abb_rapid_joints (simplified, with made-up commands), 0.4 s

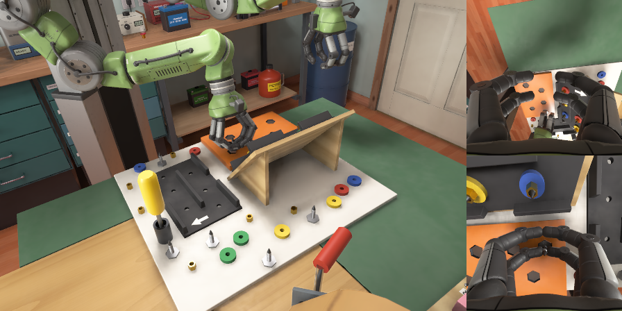R joints -24 -43 62 79 128 110 -59, 395 -139 51, 22 -21 -95, -69 -72 0, 0, tips 18 -9 130, 18 4 130, -18 10 131, -18 -9 131. L joints -14 20 44 51 115 154 -100, 585 70 204, 1 0 -100, 65 -76 0, 30, tips 18 23 131, 18 -23 131, -18 -23 131, -18 23 131. Torso joints 811. Base. Camera 636 -791 529, -29 76 -59, 95 31 -7
T_ROB_R: MoveAbsJ [-23.7,-43.1,61.7,78.9,127.9,109.9,-59.4], v10, fine, tool0;
T_ROB_R: g_MoveTo 0.0;
T_ROB_R: Set_thumb [18.4,-8.5,130.4];
T_ROB_R: Set_index [18.4,4.5,130.3];
T_ROB_R: Set_middle [-18.4,9.6,131.3];
T_ROB_R: Set_ring [-18.4,-9.3,131.1];
T_ROB_L: MoveAbsJ [-14.3,20.5,43.7,51.2,114.9,153.7,-100.1], v10, fine, tool0;
T_ROB_L: g_MoveTo 29.9;
T_ROB_L: Set_thumb [18.4,22.7,130.8];
T_ROB_L: Set_index [18.4,-23.2,130.7];
T_ROB_L: Set_middle [-18.4,-23.2,130.7];
T_ROB_L: Set_ring [-18.4,23.2,130.7];
Set_torso [810.8];
Set_base [0.0,0.0,0.0];

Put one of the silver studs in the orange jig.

T_ROB_R: MoveAbsJ [-23.8,-42.8,60.6,78.7,128.6,108.5,-58.8], v20, fine, tool0;
T_ROB_R: Set_thumb [18.4,-6.7,129.4];
T_ROB_R: Set_index [18.4,2.5,129.3];
T_ROB_R: Set_middle [-18.4,5.6,129.2];
T_ROB_R: Set_ring [-18.4,-5.1,128.9];
T_ROB_L: g_MoveTo 29.8;
T_ROB_L: Set_thumb [18.4,22.6,130.7];
T_ROB_L: Set_index [18.4,-22.9,131.0];
T_ROB_L: Set_middle [-18.4,-22.9,131.0];
T_ROB_L: Set_ring [-18.4,22.9,131.0];
Set_base [0.1,-0.1,0.0];
